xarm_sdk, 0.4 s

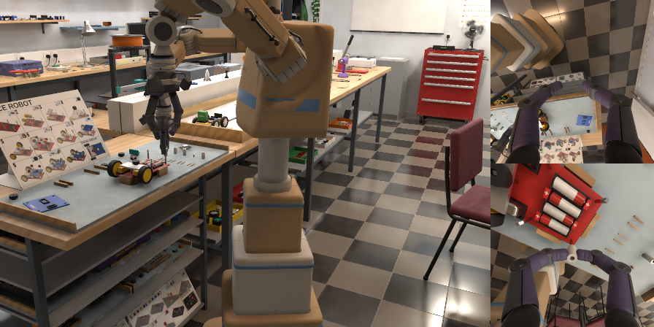R 371 -225 78, 0 -2 -100, -3 -100 2, 8, tips 0 -13 129, 0 12 130. L 308 308 301, 0 -1 -100, 63 78 0, 31, tips 0 24 146, 0 -23 147. Base. Camera 181 1412 588, -6 -95 -32, -100 6 2
right.set_servo_cartesian([371.2, -225.1, 78.5, 178.8, 0.2, -1.9])
right.set_gripper_position(55)
right.move_thumb(0.0, -13.0, 129.0)
right.move_index(0.0, 11.8, 130.1)
left.set_servo_cartesian([308.2, 308.5, 301.0, -179.7, 0.2, 141.3])
left.set_gripper_position(206)
left.move_thumb(0.0, 23.9, 145.8)
left.move_index(0.0, -23.3, 146.8)
base.move(0.0, 0.0, 0.0)

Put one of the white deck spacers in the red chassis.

right.set_servo_cartesian([371.6, -225.2, 49.8, 178.8, 0.2, -1.9])
right.set_gripper_position(0)
right.move_thumb(0.0, -9.7, 127.0)
right.move_index(0.0, 4.1, 126.1)
left.set_servo_cartesian([308.2, 308.5, 300.9, -179.8, 0.2, 141.3])
left.set_gripper_position(208)
left.move_index(0.0, -23.7, 147.0)
base.move(0.0, 0.1, 0.0)
